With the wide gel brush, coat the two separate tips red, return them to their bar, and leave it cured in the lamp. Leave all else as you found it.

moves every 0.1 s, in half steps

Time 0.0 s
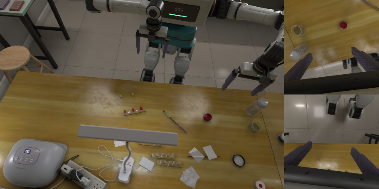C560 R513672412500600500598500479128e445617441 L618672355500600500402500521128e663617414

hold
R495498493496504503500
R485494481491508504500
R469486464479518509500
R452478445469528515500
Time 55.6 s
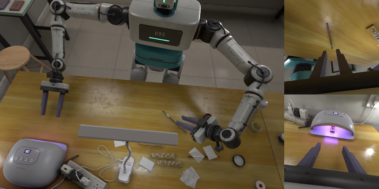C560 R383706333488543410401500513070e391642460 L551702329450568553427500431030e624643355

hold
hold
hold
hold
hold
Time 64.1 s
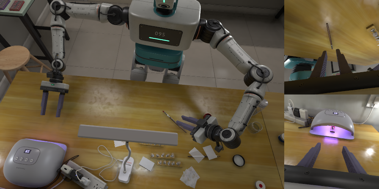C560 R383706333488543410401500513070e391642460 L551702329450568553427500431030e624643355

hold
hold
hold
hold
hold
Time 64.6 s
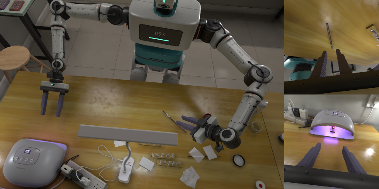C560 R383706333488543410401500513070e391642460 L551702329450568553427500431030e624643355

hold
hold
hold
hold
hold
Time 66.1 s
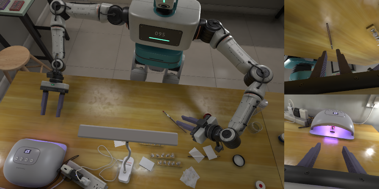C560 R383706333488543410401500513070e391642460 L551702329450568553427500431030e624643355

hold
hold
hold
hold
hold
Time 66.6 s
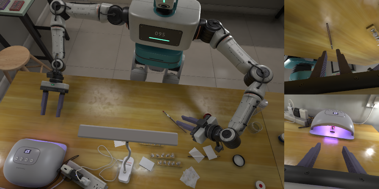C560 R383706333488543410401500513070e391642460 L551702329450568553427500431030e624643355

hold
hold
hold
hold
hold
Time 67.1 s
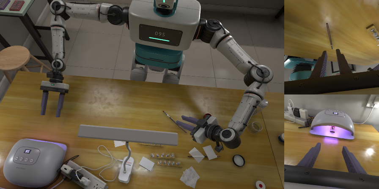C560 R383706333488543410401500513070e391642460 L551702329450568553427500431030e624643355

hold
hold
hold
hold
hold
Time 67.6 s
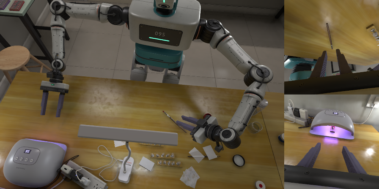C560 R383706333488543410401500513070e391642460 L551702329450568553427500431030e624643355

hold
hold
hold
hold
hold
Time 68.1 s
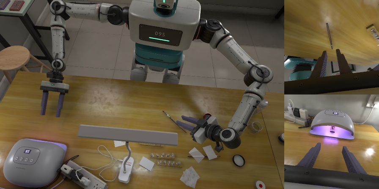C560 R383706333488543410401500513070e391642460 L551702329450568553427500431030e624643355

hold
hold
hold
hold
hold
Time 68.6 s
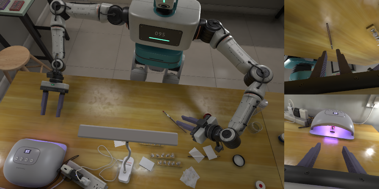C560 R383706333488543410401500513070e391642460 L551702329450568553427500431030e624643355

hold
hold
hold
hold
hold
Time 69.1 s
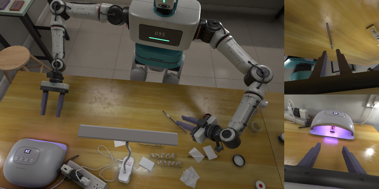C560 R383706333488543410401500513070e391642460 L551702329450568553427500431030e624643355

hold
hold
hold
hold
hold
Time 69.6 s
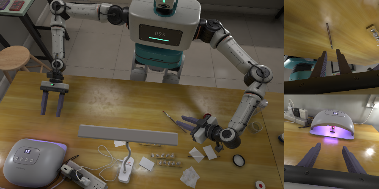C560 R383706333488543410401500513070e391642460 L551702329450568553427500431030e624643355

hold
hold
hold
hold
hold
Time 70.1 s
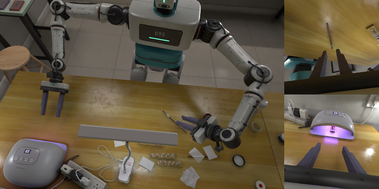C560 R383706333488543410401500513070e391642460 L551702329450568553427500431030e624643355

hold
hold
hold
hold
hold
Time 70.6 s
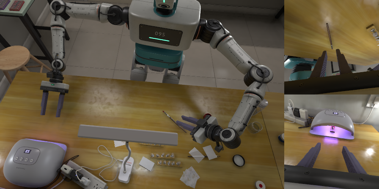C560 R383706333488543410401500513070e391642460 L551702329450568553427500431030e624643355

hold
hold
hold
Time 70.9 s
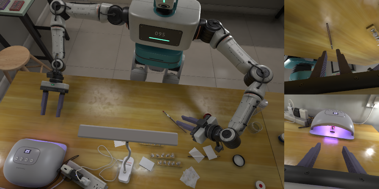C560 R383706333488543410401500513070e391642460 L551702329450568553427500431030e624643355

hold
hold
hold
hold
hold
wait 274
done
